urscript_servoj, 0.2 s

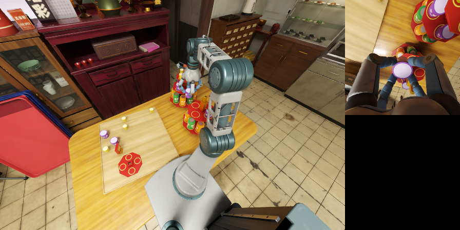R joints 71 -52 9 93 -1 78 98, 462 -272 1058, 0 0 -100, -43 -90 0, 45, tips 0 -32 157, 32 0 157, 0 32 157, -32 0 157. Torso joints 579. Base. Camera 6 124 1545, 54 -32 -78, -51 -86 0
servoj([1.2360, -0.9074, 0.1608, 1.6191, -0.0176, 1.3602, 1.7068])
rq_move(183)
set_thumb([0.000, -0.032, 0.157])
set_index([0.032, 0.000, 0.157])
set_middle([0.000, 0.032, 0.157])
set_ring([-0.032, 0.000, 0.157])
set_torso([0.579])
set_base([0.000, 0.000, 0.0000])

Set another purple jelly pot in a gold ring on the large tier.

servoj([1.2709, -0.8339, 0.1791, 1.5759, -0.0170, 1.3859, 1.6677])
rq_move(206)
set_thumb([0.000, -0.025, 0.154])
set_index([0.020, 0.000, 0.153])
set_middle([0.000, 0.020, 0.152])
set_ring([-0.020, 0.000, 0.152])
set_base([0.000, 0.000, -0.0003])
